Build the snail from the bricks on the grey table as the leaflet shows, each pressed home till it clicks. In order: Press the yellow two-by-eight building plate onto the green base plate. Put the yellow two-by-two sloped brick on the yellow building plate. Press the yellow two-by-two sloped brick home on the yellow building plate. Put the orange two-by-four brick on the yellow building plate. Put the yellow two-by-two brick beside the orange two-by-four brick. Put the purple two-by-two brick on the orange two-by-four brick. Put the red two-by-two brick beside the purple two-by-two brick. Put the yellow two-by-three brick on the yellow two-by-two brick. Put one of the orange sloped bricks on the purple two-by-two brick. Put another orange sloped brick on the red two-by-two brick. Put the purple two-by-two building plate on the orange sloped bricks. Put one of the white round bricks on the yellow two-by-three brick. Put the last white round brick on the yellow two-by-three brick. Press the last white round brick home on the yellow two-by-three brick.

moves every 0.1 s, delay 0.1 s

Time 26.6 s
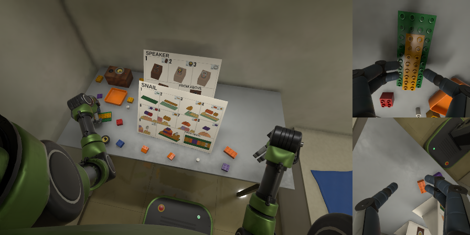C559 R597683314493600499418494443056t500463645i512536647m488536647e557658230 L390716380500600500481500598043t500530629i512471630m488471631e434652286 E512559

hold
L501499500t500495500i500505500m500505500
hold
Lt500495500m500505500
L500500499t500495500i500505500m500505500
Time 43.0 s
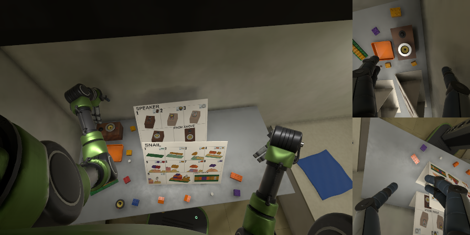C559 R597683314493600499418494443056t500463645i512536647m488536647e557658230 L400702381500600500516500599126t500575645i512426647m488426647e436652286 E512559

B502503497
B502502498
hold
Lt500501500
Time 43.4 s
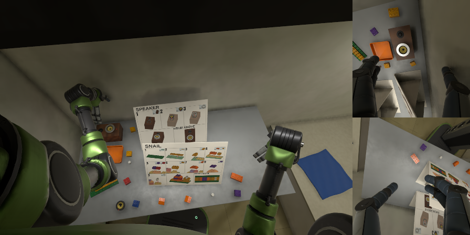C559 R597683314493600499418494443056t500463645i512536647m488536647e557658230 L400702381500600500516500599126t500574646i512426647m488426647e436652286 E512559

hold
hold
Lt500502499
Lt500502499
Lt500503499
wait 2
Lt500503498
hold
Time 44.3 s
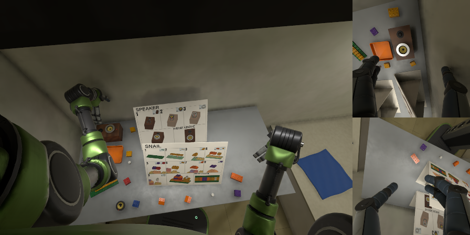C559 R597683314493600499418494443056t500463645i512536647m488536647e557658230 L400702381500600500516501599126t500574646i512426647m488426647e435652286 E512559

Lt500504498
hold
hold
hold
Lt500504498
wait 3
L502500497501507505500t500494500i500507500m500507500
L504502495503514510500t500489500i500512500m500512500
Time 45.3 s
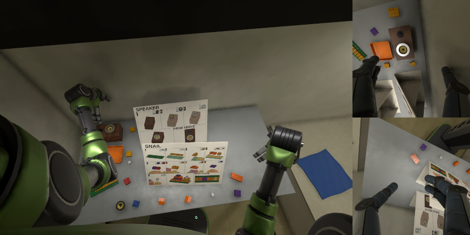C559 R597683314493600499418494443056t500463645i512536647m488536647e557658230 L400702381500600499516501599126t500574646i512427647m488427647e436652286 E512559

L507505493504523516500t500488500
L508507493505530521500t500489499i500510499m500510499
L509508494506536525500t500489500i500510500m500510500
L510509496506540528500t500488500i500511500m500511500
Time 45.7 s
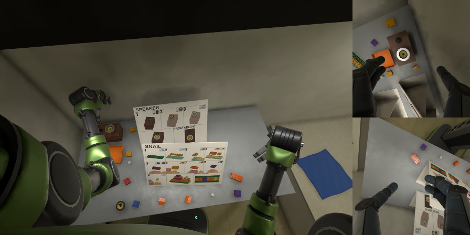C559 R597683314493600499418494443056t500463645i512536647m488536647e557658230 L402704379483598506540502592103t500561645i512441647m488441647e440655280 E512559

L510510496505541530500t500488500i500512500m500511500
L510510497505542531500t500488500i500511500m500511500
L510510497504542531500t500488500i500511500m500511500
L511509498504543531500t500489500i500511500m500511500
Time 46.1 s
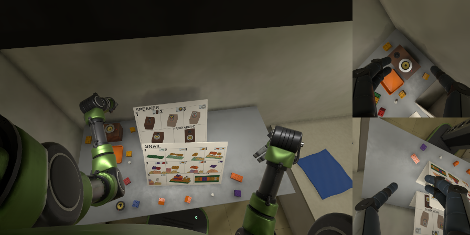C559 R597683314493600499418494443056t500463645i512536647m488536647e557658230 L404707379456585528577519561072t500544646i512456647m488455647e445657271 E512559

L510509498503543531500t500495500i500504500m500503500
L510509497503542532500t500484497i500513498m500512498
L509509497503542532500t500497500i500502500m500502500
L510509497503542532500t500486497i500511498m500512498
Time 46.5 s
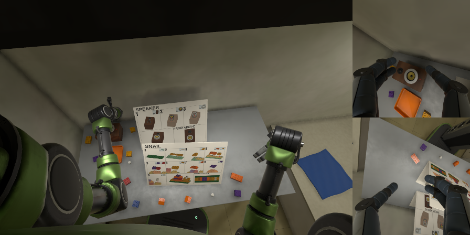C559 R597683314493600499418494443056t500463645i512536647m488536647e557658230 L407709379448569550586543528051t500533645i512465646m488464646e448658263 E512559

L510509497502542532500t500506501i500498500m500499500
L510509497501542532500
L511509496501542533500i500495501m500495501
L511509497501542533500
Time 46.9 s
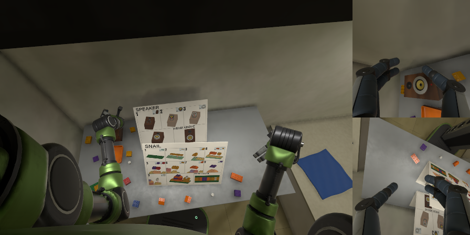C559 R597683314493600499418494443056t500463645i512536647m488536647e557658230 L410712379456551574569572492052t500535645i512466646m488466646e449658257 E512559

L513509498501541533500
L513509499500541533500
L513509500500541533500
L512508502499541534500
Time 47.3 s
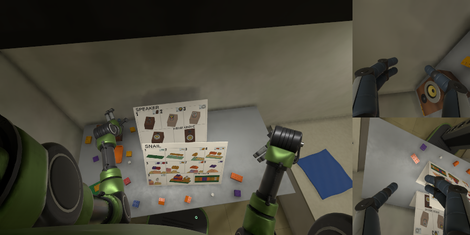C559 R597683314493600499418494443056t500463645i512536647m488536647e557658230 L414715379479538590529590469056t500537645i512464646m488464647e450658255 E512559

L512508504499541534500
L511507505499540534500
L510508506499540534500
L508508506499540535500
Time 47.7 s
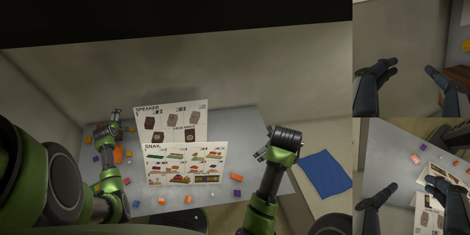C559 R597683314493600499418494443056t500463645i512536647m488536647e557658230 L419717381507536593479592466056t500537645i512464646m488464647e449658258 E512559

L507509506498540535500
L505510506498539535500
L504512506498539535500
L503513505498539535500
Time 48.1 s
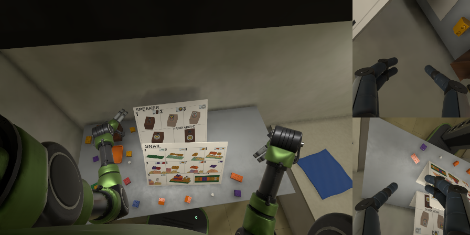C559 R597683314493600499418494443056t500463645i512536647m488536647e557658230 L422721383534547582431571488056t500537645i512464646m488464647e447658263 E512559

L502515504497539535500
L502516503496539536500
L502519502495539535500
L502520501494539535500
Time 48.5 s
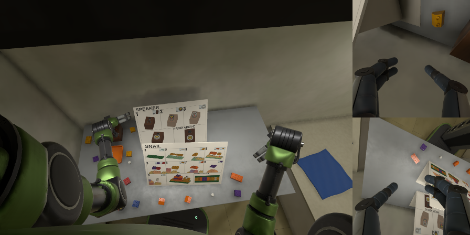C559 R597683314493600499418494443056t500463645i512536647m488536647e557658230 L423727384544565562411539522056t500537645i512464646m488464647e445657269 E512559

L503521500492539535500
L504522498491539534500
L506522497489539534500
L508523496487539533500
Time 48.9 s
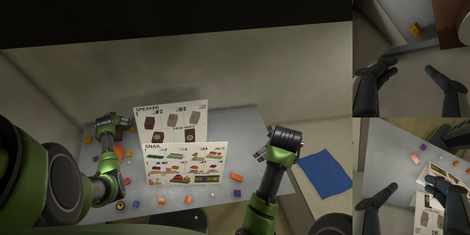C559 R597683314493600499418494443056t500463645i512536647m488536647e557658230 L424734384538583540416513553056t500537645i512464646m488464647e443656276 E512559

L509522496485539533500
L509523496484538532500
L508526498485534528500
L507529499487529524500
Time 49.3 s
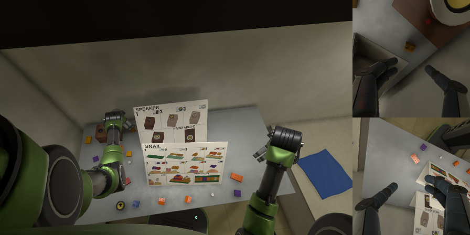C559 R597683314493600499418494443056t500463645i512536647m488536647e557658230 L426743382513599510448498586056t500537645i512464646m488464647e444654284 E512559

L505529499491519516500
L503526499495511509500
L502517498
hold
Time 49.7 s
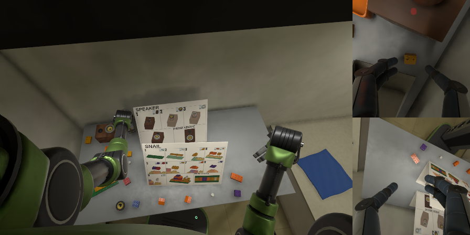C559 R597683314493600499418494443056t500463645i512536647m488536647e557658230 L427752382500600500464500593056t500537645i512464646m488464647e444651292 E512559

hold
hold
hold
hold
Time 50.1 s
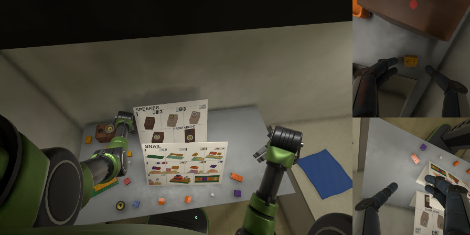C559 R597683314493600499418494443056t500463645i512536647m488536647e557658230 L427753382500600500464500593056t500537645i512464646m488464647e444651293 E512559

L499508499500497500500t500495500i500505500m500505500
L499517499500494500500
L499522499t500495500i500505500m500505500
L500520499t500495500i500505500m500505500
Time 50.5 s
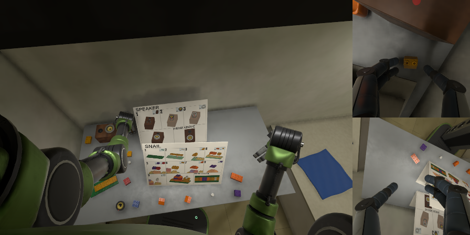C559 R597683314493600499418494443056t500463645i512536647m488536647e557658230 L427758382500600500460500592047t500532645i512469647m488468647e444649297 E512559

L501512499500499499500t500495500i500505500m500505500
L501505498t500495500i500505500m500505500
Lt500495500i500505500m500505500
Lt500495500i500505500m500505500
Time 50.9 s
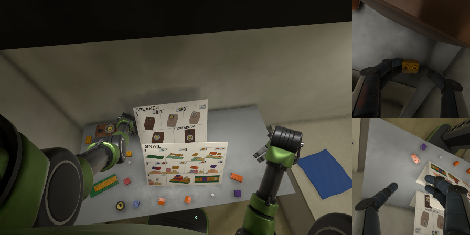C559 R597683314493600499418494443056t500463645i512536647m488536647e557658230 L427760381500600500459500591036t500527645i512474647m488474647e443646302 E512559

Lt500495500i500505500m500505500
L500499499t500495500i500505500m500505500
Lt500498500i500505500m500505500
Lt500494498i500504499m500505499
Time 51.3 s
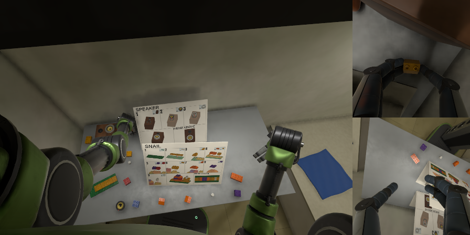C559 R597683314493600499418494443056t500463645i512536647m488536647e557658230 L427760382500600500459500591029t500524646i512478647m488478647e443646302 E512559

Lt500481492i500514495m500514495
Lt500470485i500523490m500523490
L499493499t500468483i500526489m500526489
L498482499500499500500i500527489m500527489
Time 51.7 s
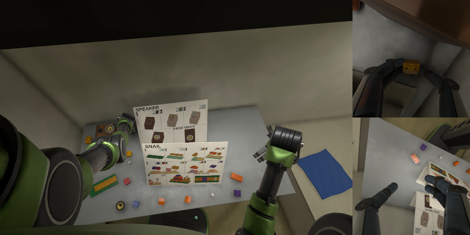C559 R597683314493600499418494443056t500463645i512536647m488536647e557658230 L427760382500600500459500591025t500520644i512479646m488478646e443646302 E512559

L497467497499497498500
L495453493498494495500t500470485
L493442483496488489500m500527488
L492436469493481482500
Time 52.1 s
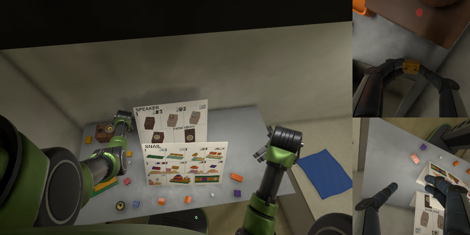C559 R597683314493600499418494443056t500463645i512536647m488536647e557658230 L425748380505600499454503589025t500520644i512479646m488478646e444652289 E512559

L489439456491473477500
L486449446489465476500
L483464441487458479500
L480477441485454483500
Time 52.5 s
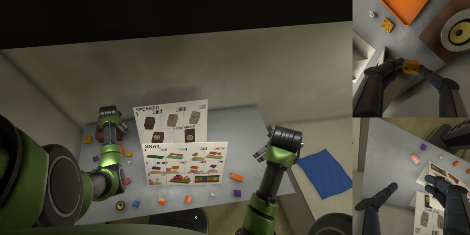C559 R597683314493600499418494443056t500463645i512536647m488536647e557658230 L422731365530595495430525567025t500520644i512479646m488478646e444656275 E512559

L478488443485452487500
L476495446485450489500
L475501448485450492500
L474505449485449493500
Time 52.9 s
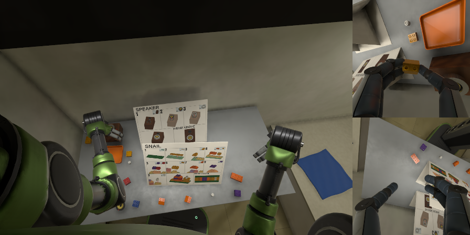C559 R597683314493600499418494443056t500463645i512536647m488536647e557658230 L415728346545589502411545512025t500520644i512479646m488478646e444658268 E512559

L474508449485449495500
L474509450485449497500
L475511451485450498500
L475512451485450500500
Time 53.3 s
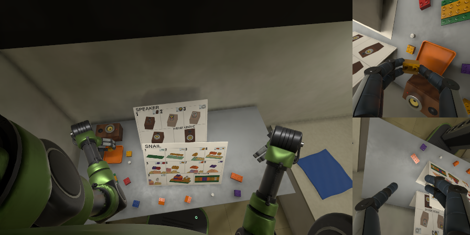C559 R597683314493600499418494443056t500463645i512536647m488536647e557658230 L407731331545588514423546456025t500520644i512479646m488478646e446658263 E512559

L475513451485450501500
L475514450485450502500
L476514450485450503500
L476514450485450504500
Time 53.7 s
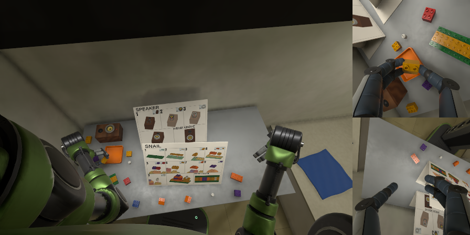C559 R597683314493600499418494443056t500463645i512536647m488536647e557658230 L399735318535591521453537419025t500520644i512479646m488478646e447658259 E512559

L476514450484451506500
L476515450484451507500
L476517450484452509500
L476518450484452511500t500471486i500527488
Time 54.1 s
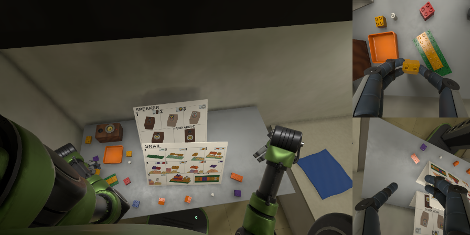C559 R597683315493600499418494443056t500463645i512536647m488536647e557658231 L391740302517597520502520402025t500520644i512479646m488478646e448658258 E512559

L478523453484456511500
L482529459485462510500
L487533469489473507500
L493532481493484504500
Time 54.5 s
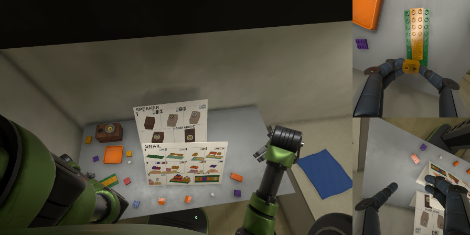C559 R597683315493600499418494443056t500463645i512536647m488536647e557658231 L385748288500600507543507410025t500520644i512479646m488478646e445658259 E512559

L497524491
hold
L500505499
hold
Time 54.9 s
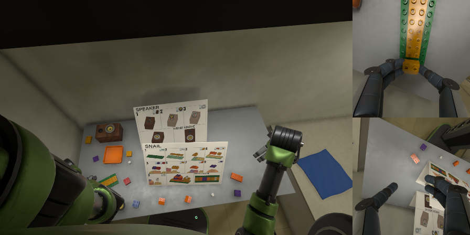C559 R597683314493600499418494443056t500463645i512536647m488536647e557658230 L384755286498600504549505413025t500520644i512479646m488478646e443658261 E512559

hold
hold
L499504498
L498508497
L498510497
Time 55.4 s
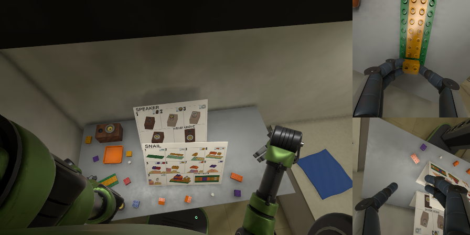C559 R597683315493600499418494443056t500463645i512536647m488536647e557658231 L383756286498600504548505413025t500520644i512479646m488478646e442658261 E512559

L499508498501499500500
L501505499
L502503500
hold
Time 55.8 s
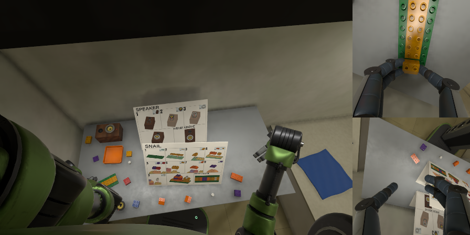C559 R597683315493600499418494443056t500463645i512536647m488536647e557658231 L383758286498600505549505413025t500520644i512479646m488478646e441658262 E512559

L502501500
L502502500
L501503500
L501505500t500471487i500528487m500528487
L501507500
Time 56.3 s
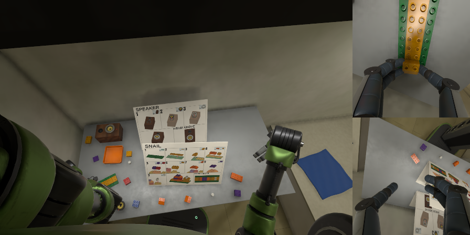C559 R597683315493600499418494443056t500463645i512536647m488536647e557658231 L383758286498600505549505413025t500520644i512479646m488478646e440658262 E512559

hold
hold
Lt500469484i500526489m500526489
hold
